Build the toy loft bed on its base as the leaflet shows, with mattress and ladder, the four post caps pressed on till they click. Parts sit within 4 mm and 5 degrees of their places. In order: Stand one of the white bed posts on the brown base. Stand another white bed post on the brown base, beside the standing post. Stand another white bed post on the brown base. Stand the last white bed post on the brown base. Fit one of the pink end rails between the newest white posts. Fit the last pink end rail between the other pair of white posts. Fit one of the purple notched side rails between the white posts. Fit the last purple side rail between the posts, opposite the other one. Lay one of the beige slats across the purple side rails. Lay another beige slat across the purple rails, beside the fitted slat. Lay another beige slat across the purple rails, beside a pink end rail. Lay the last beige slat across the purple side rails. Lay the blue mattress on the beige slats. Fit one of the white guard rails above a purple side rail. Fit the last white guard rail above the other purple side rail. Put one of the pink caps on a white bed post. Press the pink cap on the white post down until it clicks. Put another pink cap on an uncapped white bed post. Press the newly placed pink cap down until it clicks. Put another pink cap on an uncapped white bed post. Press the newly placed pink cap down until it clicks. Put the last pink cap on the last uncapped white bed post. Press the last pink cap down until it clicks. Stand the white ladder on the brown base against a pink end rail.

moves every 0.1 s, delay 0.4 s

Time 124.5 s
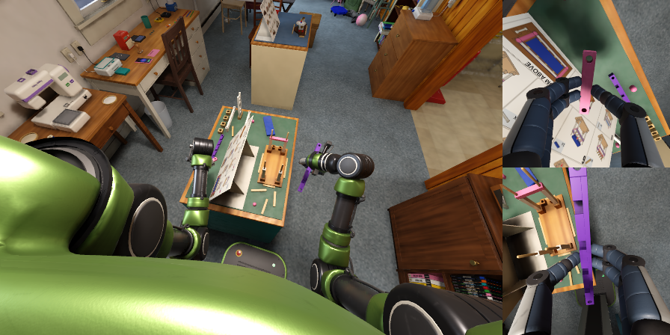C561 R559656340507593537592508461011t500485645i512514646m488513647e557653241 L444691369503600505445497584011t500514645i512486646m488486647e449654267

L545450495502514500500
L550454495502515501500
L556462495501517502500
L560472495499518502500
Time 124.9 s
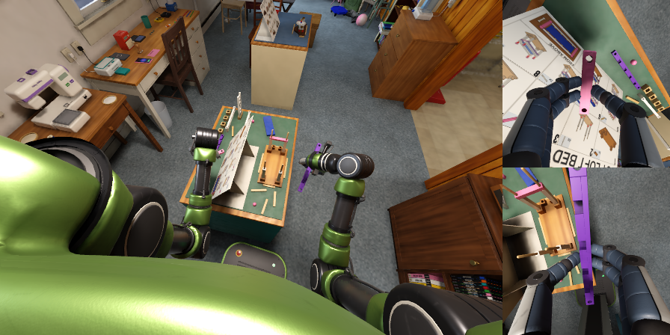C561 R559656340507593537592508461011t500485645i512514646m488513647e557653241 L455671367504599509456494590011t500514645i512486646m488486647e450654269

L564483495497520503500
L566493494497520503500
L567501493497520503500
L566508491496519502500
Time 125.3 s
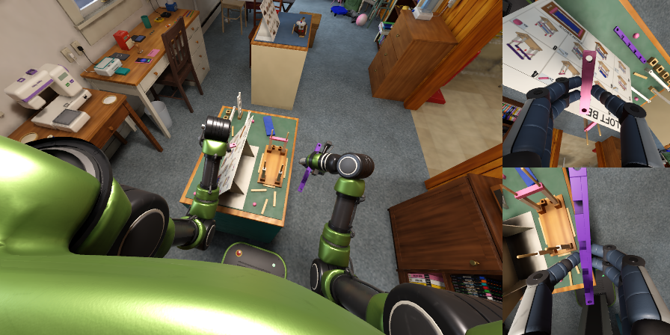C561 R559656340507593537592508461011t500485645i512514646m488513647e557653241 L472656366505599511472491596011t500514645i512486646m488486647e454653277

L565515488496518501500
L562521486497517500500
L556528484498515500500
L549532484498513499500
